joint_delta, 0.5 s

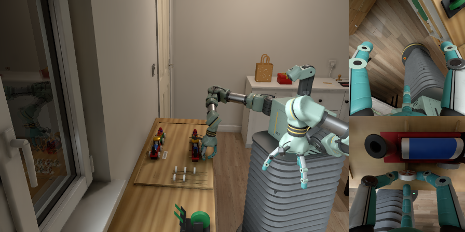R joints 94 54 -110 126 -133 89 7, 417 -260 813, 13 -4 -99, -74 -67 -7, 31, tips 0 -26 146, 23 16 146, -14 8 143. L joints 148 66 -117 105 -116 142 -48, 363 399 1131, 0 0 -100, 85 -52 0, 142, tips 0 82 147, 71 -41 147, -71 -41 147. Torso joints 296. Base. Camera 965 1107 1697, -23 -89 -39, -97 25 0

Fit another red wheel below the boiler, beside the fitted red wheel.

R500497501498501500501502t500502500i498495499m495503503 B500500500
